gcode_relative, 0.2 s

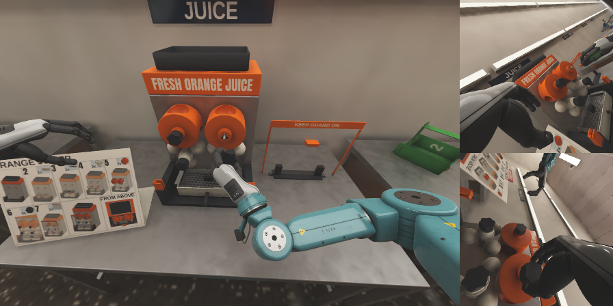R 494 23 296, 98 1 -18, 11 75 65, 37, tips 15 20 124, 24 72 125, 6 73 126. L 462 410 343, 45 -35 -82, -65 50 -57, 54, tips 15 -13 125, 23 -81 125, 6 -81 126. Base. Head 3 39. Camera 165 4 593, 77 4 -63, 5 -100 0

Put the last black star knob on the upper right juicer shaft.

T1 G91 G1 X11.4 Y11.8 Z13.7 A-1.1 B-6.9 C0.0 S21.8
T2 G91 G1 X0.0 Y0.0 Z0.0 A0.0 B0.0 C0.0 S53.8
